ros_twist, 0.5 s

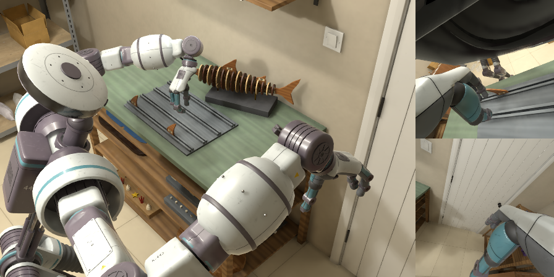R 616 -560 516, 0 0 -100, 100 0 0, 119, tips 21 -14 152, 30 130 154, 6 130 155. L 598 398 143, 8 -11 -99, 80 59 0, 31, tips 21 -32 153, 30 -84 154, 6 -84 154. Base. Camera 57 -1144 1360, 29 70 -65, 91 -41 -3

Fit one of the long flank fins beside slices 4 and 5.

right_twist: {linear: {x: 0.000, y: 0.000, z: 0.000}, angular: {x: 0.00, y: 0.00, z: 0.00}}
right_gripper: {position: 0.119}
right_thumb: {thumb_x: 0.000, thumb_y: 0.000, thumb_z: 0.000}
right_index: {index_x: 0.000, index_y: 0.000, index_z: 0.000}
right_middle: {middle_x: 0.000, middle_y: 0.000, middle_z: 0.000}
left_twist: {linear: {x: -0.128, y: -0.003, z: -0.063}, angular: {x: -0.45, y: -0.13, z: -0.61}}
left_gripper: {position: 0.031}
left_thumb: {thumb_x: 0.000, thumb_y: 0.000, thumb_z: 0.000}
left_index: {index_x: 0.000, index_y: 0.000, index_z: 0.000}
left_middle: {middle_x: 0.000, middle_y: 0.000, middle_z: 0.000}
cmd_vel: {linear: {x: 0.000, y: 0.000}, angular: {z: 0.000}}
